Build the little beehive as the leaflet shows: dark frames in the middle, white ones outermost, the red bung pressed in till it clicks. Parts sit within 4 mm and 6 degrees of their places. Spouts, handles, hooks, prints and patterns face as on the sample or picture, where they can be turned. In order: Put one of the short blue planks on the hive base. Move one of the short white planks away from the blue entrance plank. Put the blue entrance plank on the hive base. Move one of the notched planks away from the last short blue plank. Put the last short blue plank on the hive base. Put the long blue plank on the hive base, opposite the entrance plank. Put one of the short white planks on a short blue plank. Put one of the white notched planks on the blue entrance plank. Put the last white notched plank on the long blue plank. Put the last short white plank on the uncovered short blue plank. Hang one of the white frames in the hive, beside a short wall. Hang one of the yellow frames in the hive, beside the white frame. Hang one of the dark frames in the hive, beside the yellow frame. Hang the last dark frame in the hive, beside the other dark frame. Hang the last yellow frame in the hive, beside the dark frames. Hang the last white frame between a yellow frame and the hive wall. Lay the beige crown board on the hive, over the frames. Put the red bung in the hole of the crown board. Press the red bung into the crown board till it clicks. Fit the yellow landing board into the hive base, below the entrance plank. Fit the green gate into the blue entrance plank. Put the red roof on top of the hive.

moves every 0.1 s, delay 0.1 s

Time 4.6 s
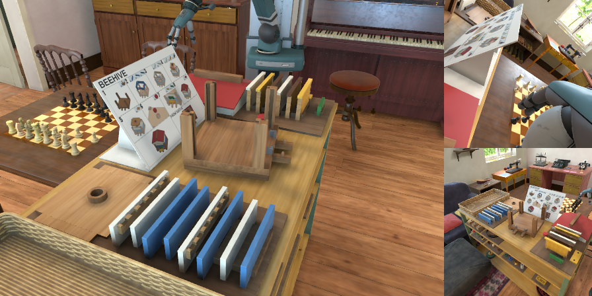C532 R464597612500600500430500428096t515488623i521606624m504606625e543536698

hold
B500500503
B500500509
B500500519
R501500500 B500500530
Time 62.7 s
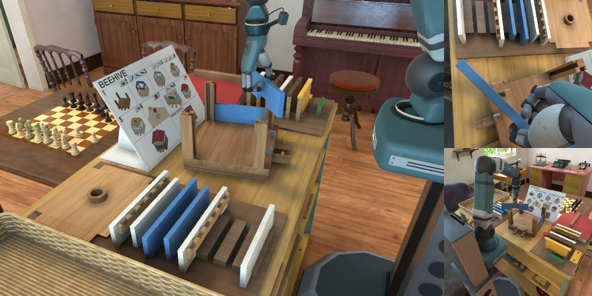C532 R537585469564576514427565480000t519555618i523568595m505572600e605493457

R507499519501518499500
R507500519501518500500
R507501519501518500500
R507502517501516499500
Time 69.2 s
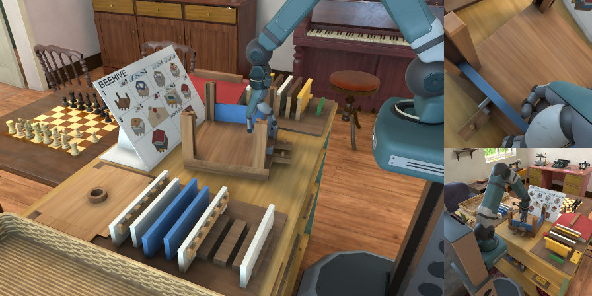C532 R542626482566574485428567515017t515539624i523569595m505573600e587504468

R498455496500496500500
R495460490499491500500
R492469484499485500500
R490480480499482500500
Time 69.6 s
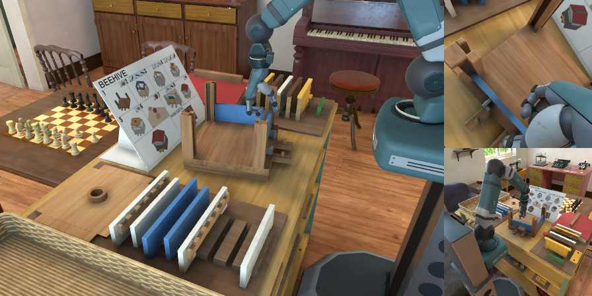C532 R541608479566574491426567507017t516539624i523569595m505573600e597498463

R490487479499481500500
R490490480499481501500
R490491480499481501500
R490491480499481501500
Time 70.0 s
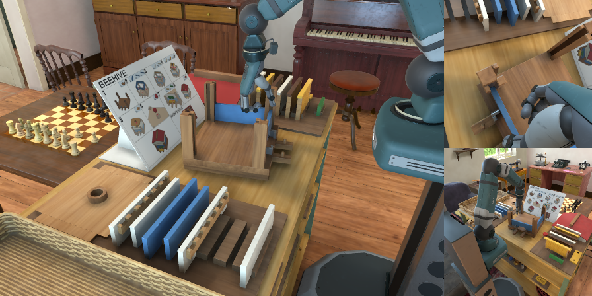C532 R537602472566575507426566488017t516539624i523569595m505573600e597497460

R490492480499481500500
R490494480499481500500
R490497480499481501500
R490499480499481501500
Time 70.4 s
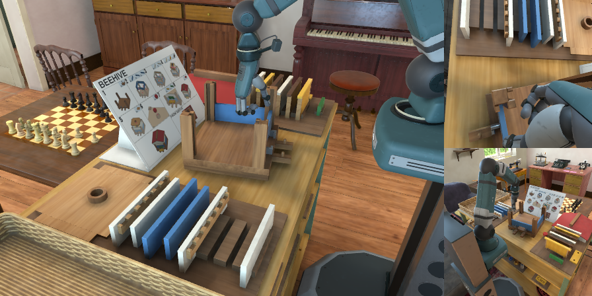C532 R531599462560576526433565464017t516539624i523569595m505573600e595498455

R491501480499481501500
R490502480499481500500
R490503480499481500500
R490505480499481501500
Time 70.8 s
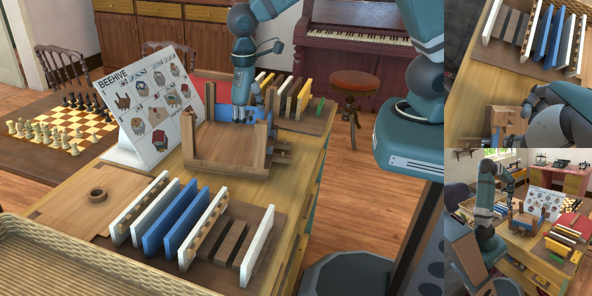C532 R527599454550577541446564446017t516539624i523569595m505573600e592500451

R490505480499481501500
R490505480499481501500
R490505480499481501500
R490506480499481501500
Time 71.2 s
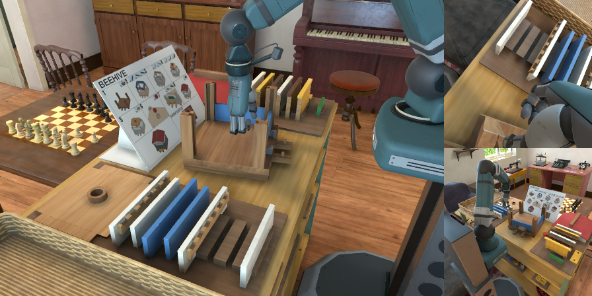C532 R521601446535578552463563432017t516540624i523569595m505573600e588502447

R490507480499481500500
R490509480499481500500
R490510480499481501500
R491510480499481501500
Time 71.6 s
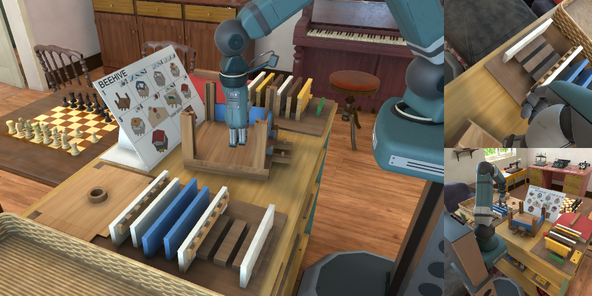C532 R516605438519578559483562423017t516540624i523569595m505573600e584505443

R490510479499481501500
R489510480499481501500
R490510480499481500500
R490510480499481500500
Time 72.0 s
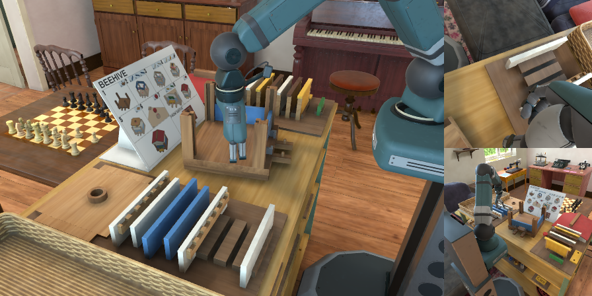C532 R511609429501579561505561421017t516540624i523569595m505573600e581508438

R490510480499481501500
R490510480499481501500
R490510480499480501500
R490510480499480501500
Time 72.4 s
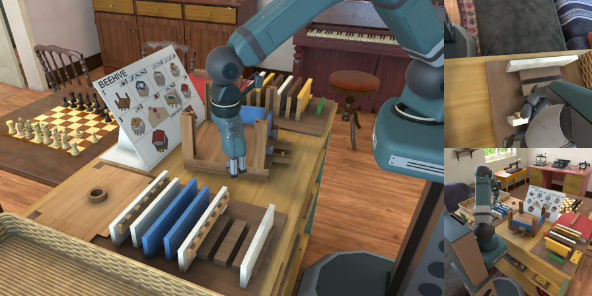C532 R506613420483580558527560425017t516540624i523569595m505573600e577513434

R490510480499481501500
R490510480500481500500
R490510479500481500500
R490510480499481501500
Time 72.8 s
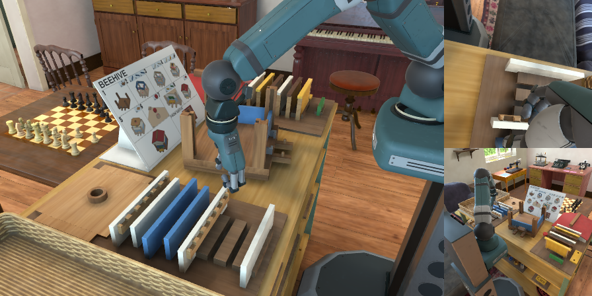C532 R501618411467580550547560435017t516540624i523569595m505573600e574518429

R490510480499481501500
R490510480499481501500
R489511480499481501500
R490510480499481501500
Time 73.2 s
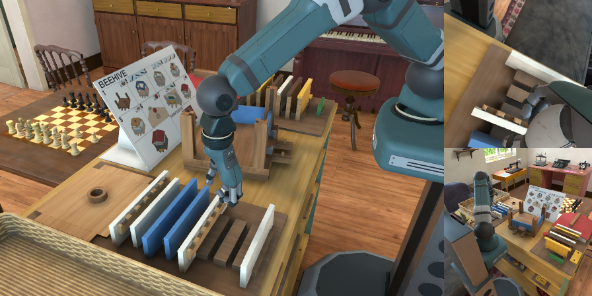C532 R497622403455580540561560448017t516540624i523569595m505573600e572521425

R491509481500482501500
R493507485500485500500
R494505490500490500500
R497502495500495501500
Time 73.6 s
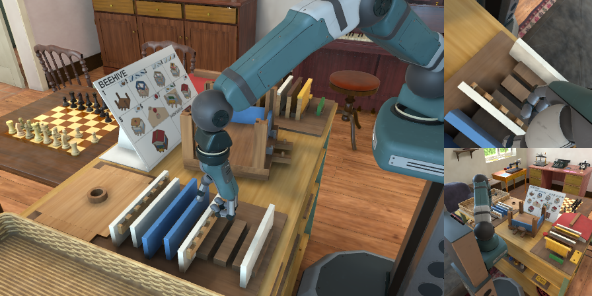C532 R492626394446580526573560467017t516540624i523569595m505573600e569528421

hold
R500500500500500500500
hold
hold
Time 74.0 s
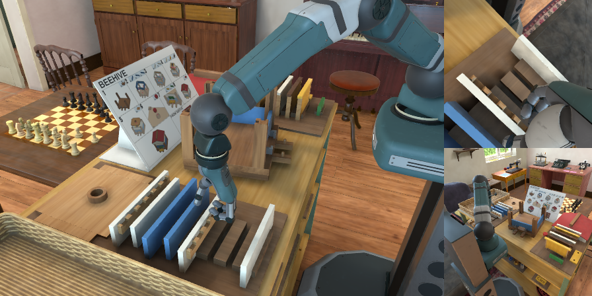C532 R491626393445580524573560468017t516540624i523569595m505573600e569528421

Rt500496500
hold
hold
hold
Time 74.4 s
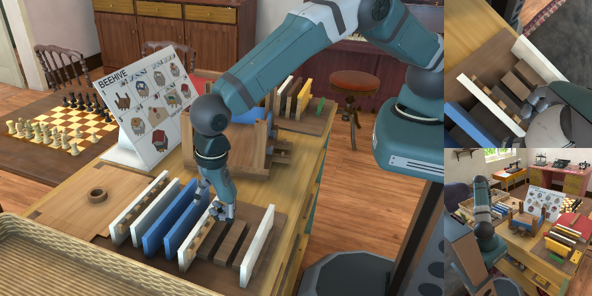C532 R491626393445580524573560468020t515536624i523569595m505573600e569528421

hold
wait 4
R502508501
R503518501
R502524500
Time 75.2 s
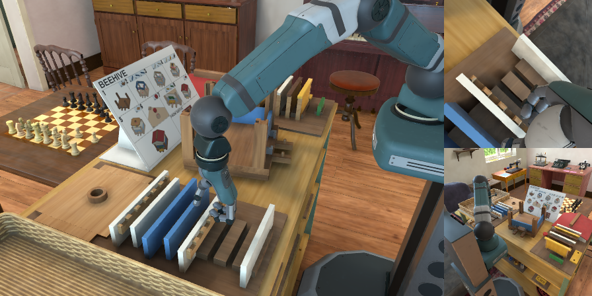C532 R492630394445580524573560468020t515536624i523569595m505573600e568529421

R501525500
R499520500
R498514501
R499507501
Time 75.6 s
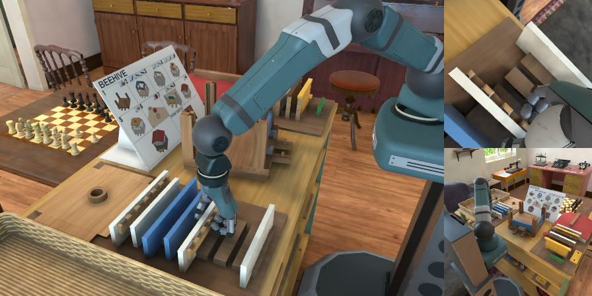C532 R492638394445580524573560468020t515536624i523569595m505573600e566533419

hold
hold
Ri500499500
Rt501509498
Rt502514495
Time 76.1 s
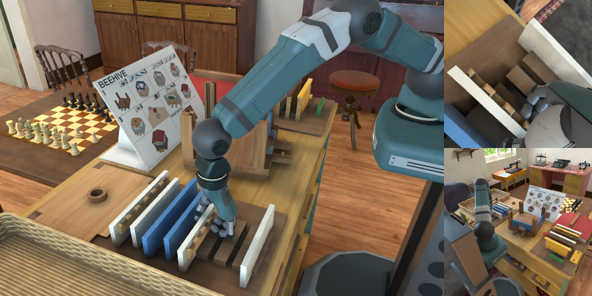C532 R492639394445580524573560468020t515536624i523569595m505573600e566534419

Rt502514495
Rt502513494m500499500
Rt501513494
Rt501513494
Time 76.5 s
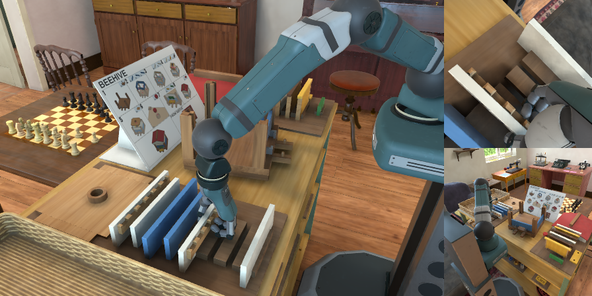C532 R492639394445580524573560468013t517544622i523571595m505574600e566534419

Rt501513494i500498500
hold
Rt501510495
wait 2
R499489500
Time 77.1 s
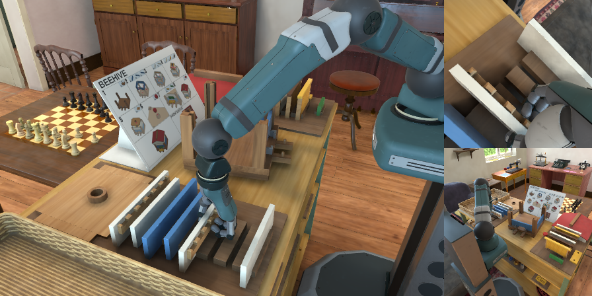C532 R492639394445580524573560468013t517545621i523571595m505574600e566534419

R499475500
R500462500
R502457500
R512465495500499499500
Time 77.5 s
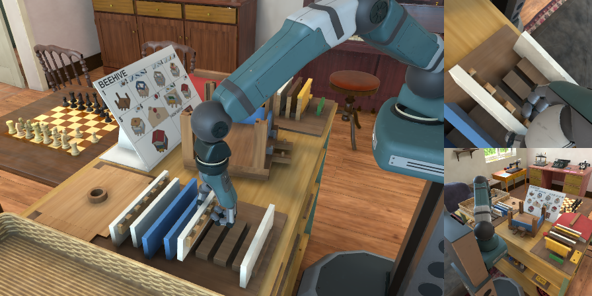C532 R492625394445580524573560468013t516545621i523571595m505574600e570527421

R522481490501499499500
R524505488501499499500
R520522490501499499500
R512526494
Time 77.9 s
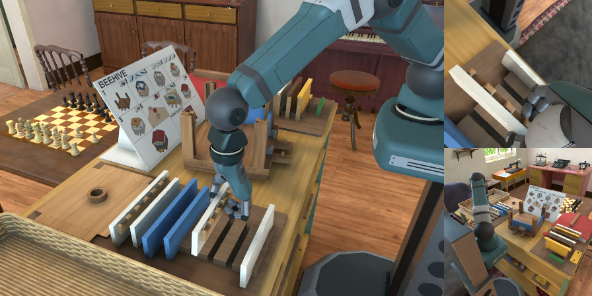C532 R501625389446581524575559470013t516545621i523571595m505574600e574523419

R505519498
R501510500
R500503501
R500500500500500500500
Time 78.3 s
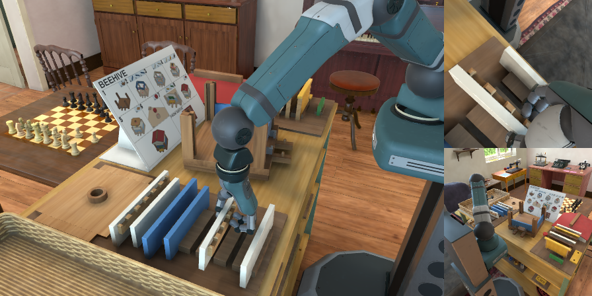C532 R502631389446581524575559470013t516545621i523571595m505574600e573525418

hold
R500500500
R500505501500502499500
R500510501501503499500
R499514500
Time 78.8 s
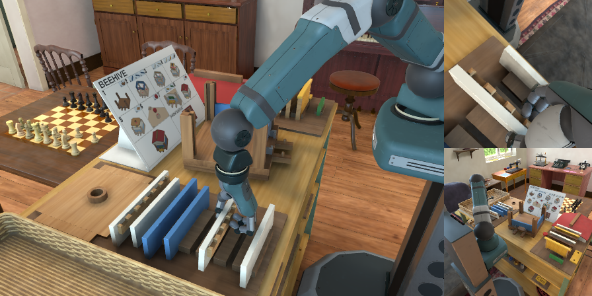C532 R502633389447581526575559469013t516545621i523571595m505574600e572526418

R499515500
R500513501
R501510501
R500505500500500500500
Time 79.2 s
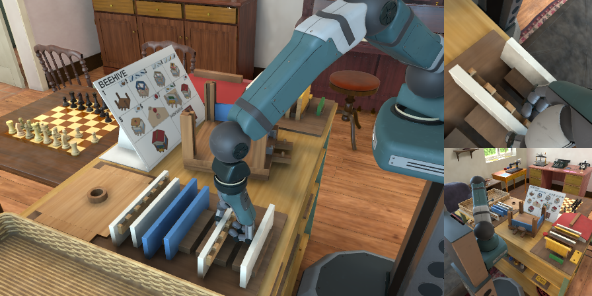C532 R502638389448581526575558469013t516545621i523571596m505574600e570529417

hold
hold
hold
Rt498486504i500499500m500499500
hold
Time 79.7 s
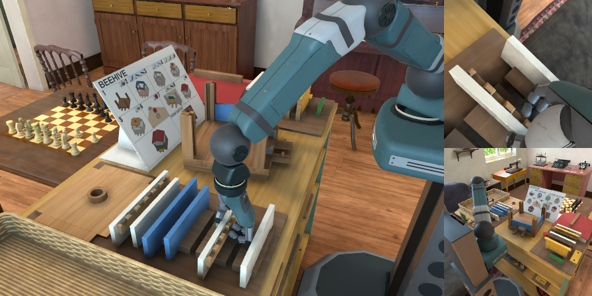C532 R502639389447581526575558469015t516543621i523571596m505573600e570530417

Rt498486504
Ri500501500m500501500
Rt500503500
Rt501507500
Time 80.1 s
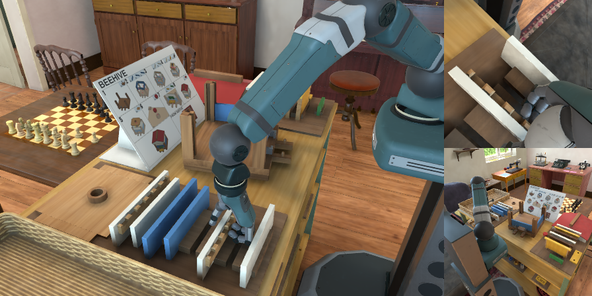C532 R502639389447581526575558469028t514530625i523571596m505573600e570530417

Rt501507499
Rt501506499
Rt500504499
hold
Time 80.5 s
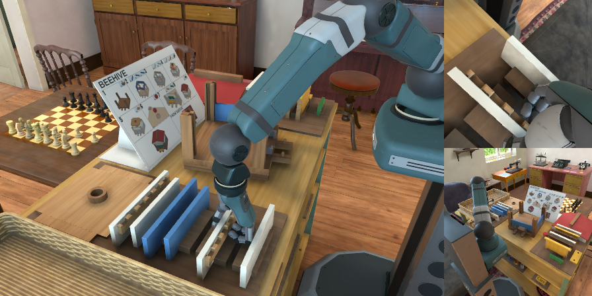C532 R502639389447581526575558469019t515538624i523571596m505574600e570530417

hold
hold
R501488500
R502475500
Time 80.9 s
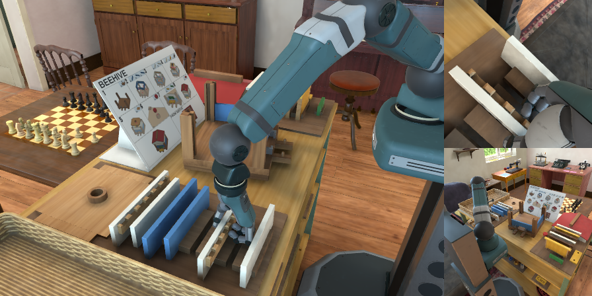C532 R502637389448581526575558469018t515539624i523571596m505574600e571529417

R499462501
R493458503
R476471510499500501500
R461490516
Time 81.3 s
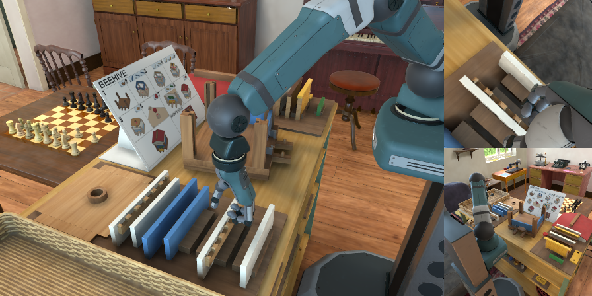C532 R498622391447581525574559468018t515539624i523571596m505574600e573524420

R456504519499500501500
R460510517499499502500
R471510512
R480507508
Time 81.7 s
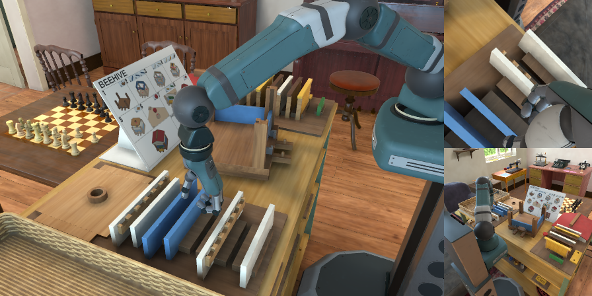C532 R481625398445580524574560468018t515539624i523571596m505574600e564535423

R490503504
R497501502
hold
hold
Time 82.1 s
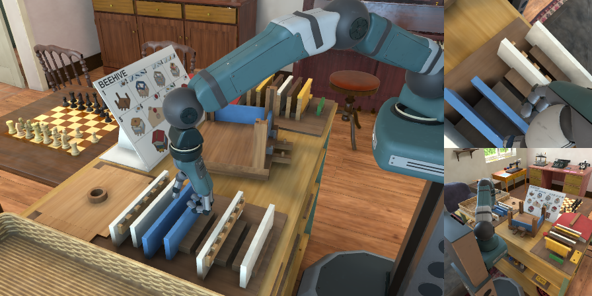C532 R479626399445580524574560468018t515539624i523571596m505574600e562537423

Rt502509497
hold
hold
Rt501503499
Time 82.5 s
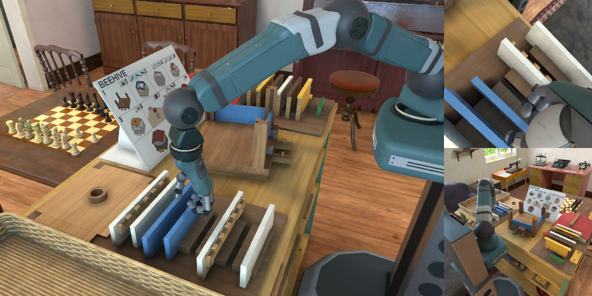C532 R479626399445580524573560468010t517547621i523571596m505574600e562537423

hold
hold
hold
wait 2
R501507500
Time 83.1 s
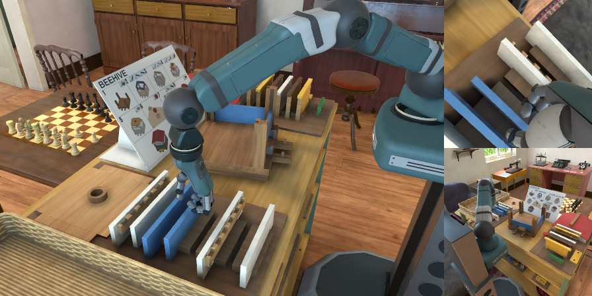C532 R479626399445580524573560468009t517548621i523571596m505574600e562537423

R502515499
R501520499
R500521500
R499517501
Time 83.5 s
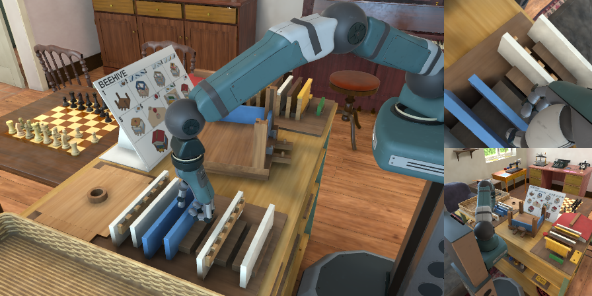C532 R479633399445580524573560468009t517548621i523571596m505574600e561540423

R499512501
R499505500
hold
hold
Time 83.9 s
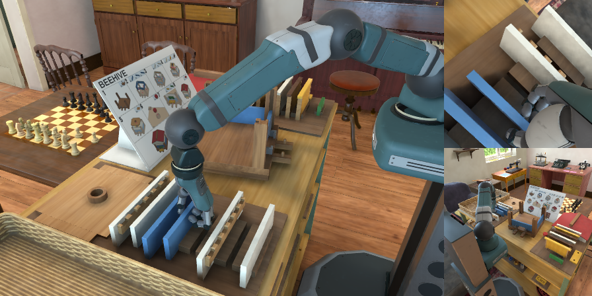C532 R479636399445580524573560468009t517548621i523571596m505574600e560542422

Rt502511494
Rt502513493
Rt503512493
Rt503512492
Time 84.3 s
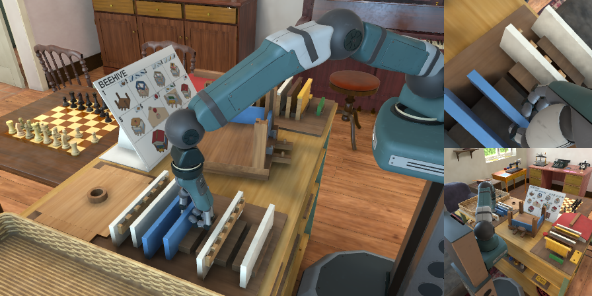C532 R479636399445580524573560468003t519555617i523572595m505575600e560542422

hold
hold
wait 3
R500488500
R500474500
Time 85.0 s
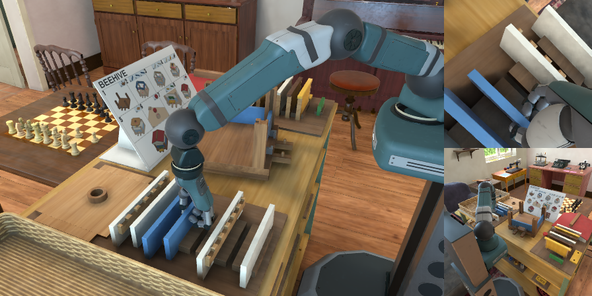C532 R479636399445580524573560468002t519556617i523572595m505575600e560542422

R501460500
R501453501
R502450506500503500500
R504452512500507500500
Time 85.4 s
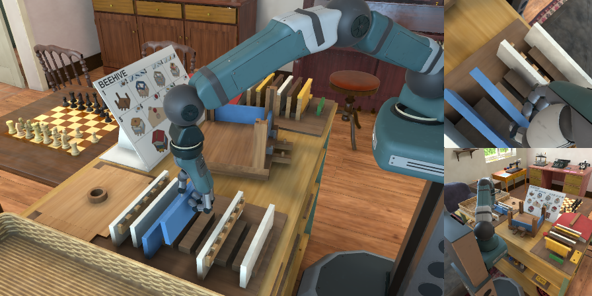C532 R479622399445580524573560468002t520557616i523572595m505575600e563535424

R507462521500513500500
R509473528500517500500
R510480531500519500500
R511482532500520500500
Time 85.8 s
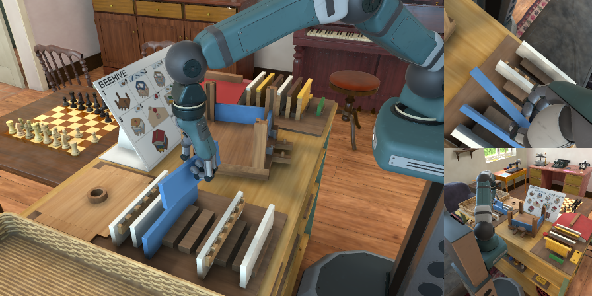C532 R482604409450580534565560454001t520557616i523572594m505575599e569522430

R511483532500520499500
R511484532500519499500
R511484532500519500500
R512484531500519500500
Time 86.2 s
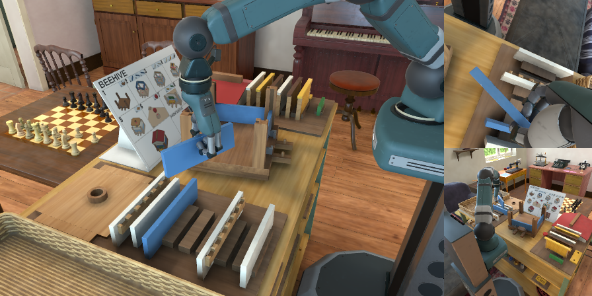C532 R488597423462580547550560438001t520557616i523572594m505575599e574515437

R512483531500519499500
R512483531500520499500
R511484531500520500500
R512484531500519500500
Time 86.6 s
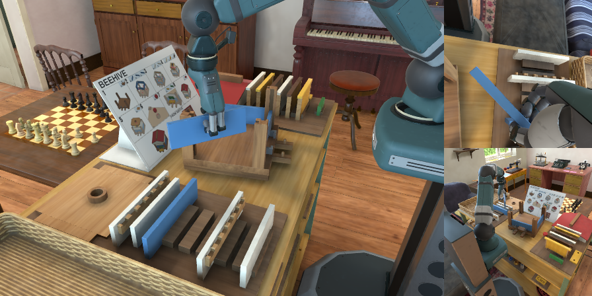C532 R493591435475580555533560427001t520557616i523572594m505575599e578510442

R512487531500519500500
R511491531500519500500
R511496531500519500500
R512498530500519499500
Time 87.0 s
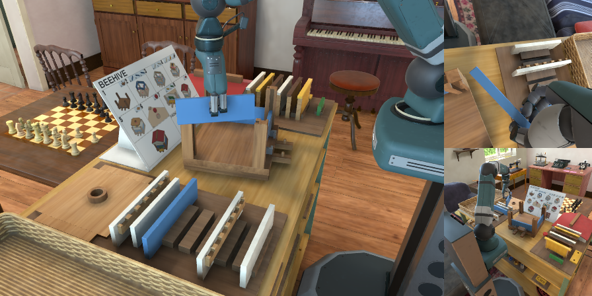C532 R499585450494580560507560420001t520557616i523572594m505575599e583505449

R512500529500519499500
R510502526500517500500
R507506518500512500500
R504509510500506500500
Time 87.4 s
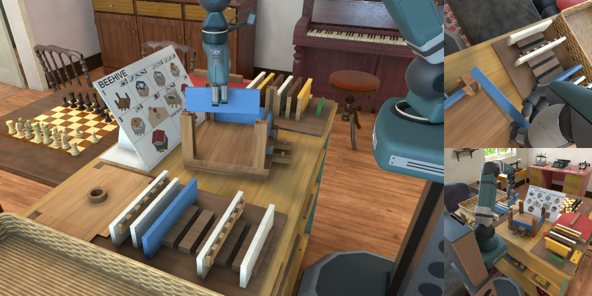C532 R505586462509580559487560421001t520557616i523572594m505575599e585503453

R501508503
hold
R501500500
hold
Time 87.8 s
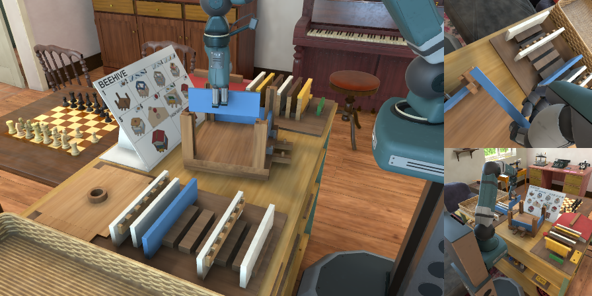C532 R505589463511580559484560422001t520557616i523572594m505575599e585504453

R500500501
R500503503500500501500
R500505506500499502500
R500506505
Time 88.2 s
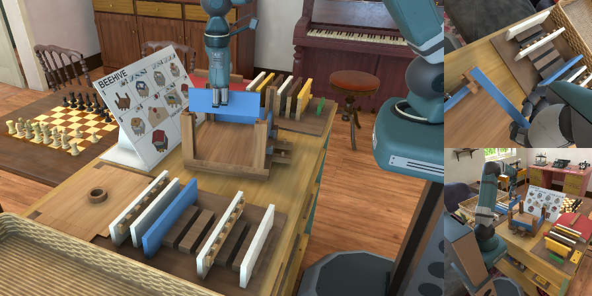C532 R506589464511580559484560422001t520557616i523572594m505575599e586503454

R500506502
R500506500
R500505499
R500505499
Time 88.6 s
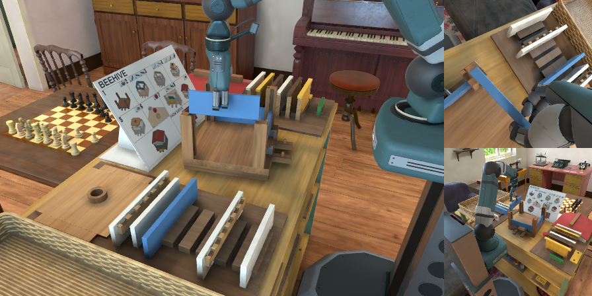C532 R505592465510580559484560422001t520557616i523572594m505575599e585504454

R500506499
R500504500
hold
hold
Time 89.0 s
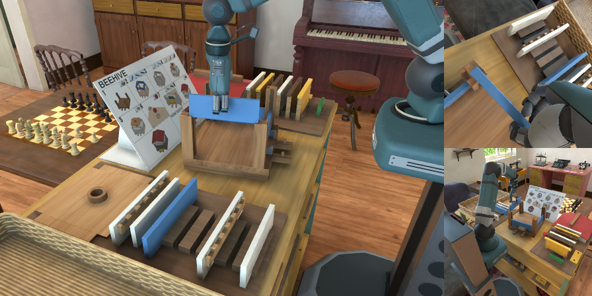C532 R505594465510580559484560422001t520557616i523572594m505575599e584504454

hold
R500501499
R500503498
R499505498
R499505498
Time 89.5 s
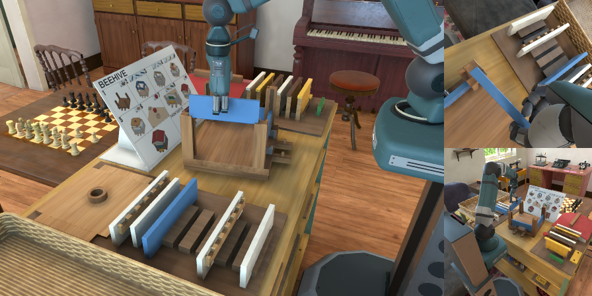C532 R505595465509580559484560422001t520557616i523572594m505575599e584504454

R499505498
R500506498
R500506498
R500505498
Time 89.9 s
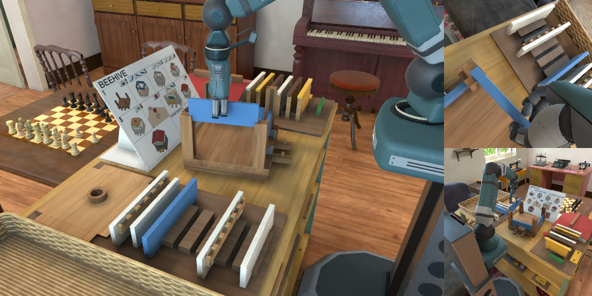C532 R505597464509580559484560422002t520557617i523572595m505575600e583505454

R500505498
R500505499
R500506499t504510493
R500506500t505510493
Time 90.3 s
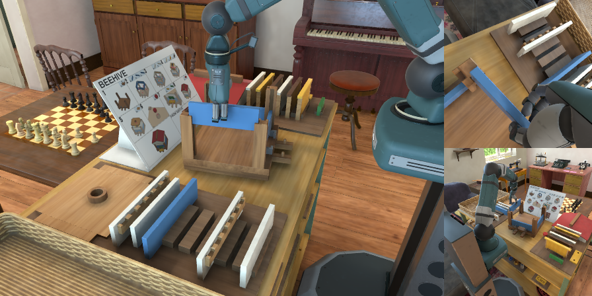C532 R505600463510580559484560422002t520557617i523573595m505575600e582506454

R500505500
R500505500t505510493
R501506500t504510493
R501506500t502510494
